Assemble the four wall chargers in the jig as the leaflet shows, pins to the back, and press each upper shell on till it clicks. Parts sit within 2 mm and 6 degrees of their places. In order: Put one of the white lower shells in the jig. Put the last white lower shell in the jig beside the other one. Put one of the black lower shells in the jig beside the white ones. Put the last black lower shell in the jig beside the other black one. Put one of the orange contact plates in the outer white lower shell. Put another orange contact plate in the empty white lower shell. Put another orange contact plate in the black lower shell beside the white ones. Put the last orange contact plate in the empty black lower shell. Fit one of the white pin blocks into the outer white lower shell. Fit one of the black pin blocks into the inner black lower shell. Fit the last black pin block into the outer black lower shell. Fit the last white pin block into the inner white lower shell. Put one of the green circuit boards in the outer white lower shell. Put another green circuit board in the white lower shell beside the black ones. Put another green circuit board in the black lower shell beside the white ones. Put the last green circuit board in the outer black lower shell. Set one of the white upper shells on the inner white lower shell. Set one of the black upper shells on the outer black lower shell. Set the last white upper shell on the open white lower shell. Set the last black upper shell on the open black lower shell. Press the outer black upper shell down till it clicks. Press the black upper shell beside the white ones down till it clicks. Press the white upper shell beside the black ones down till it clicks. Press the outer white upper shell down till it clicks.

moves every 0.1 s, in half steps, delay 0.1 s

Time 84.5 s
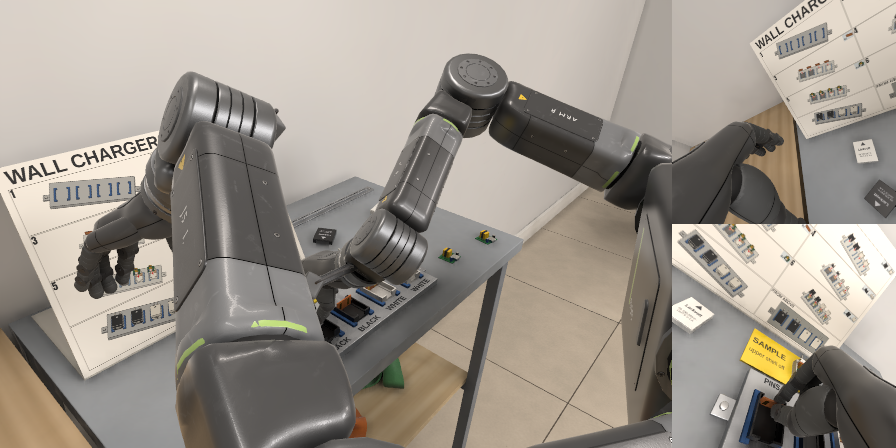C529 R492626399493599511437487577000t515539625i517552626m506544567r490541559l478541554e549551437 L453583355500600501591500458096t515512623i521394624m504394625r487393622l472396602e499557272

hold
Rt502507498
hold
hold
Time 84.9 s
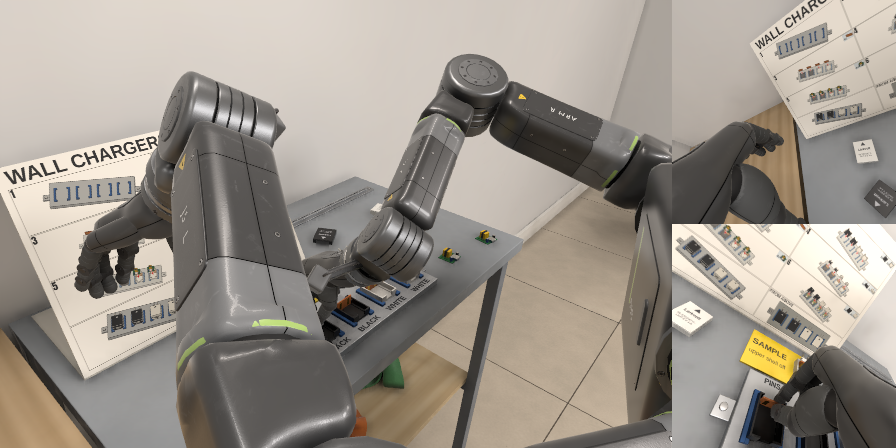C529 R492626399490599508437488577000t515539625i517552626m506544567r490541559l478541554e550551439 L453583355500600501591500458096t515512623i521394624m504394625r487393622l472396602e499557272

hold
hold
R502498503
hold
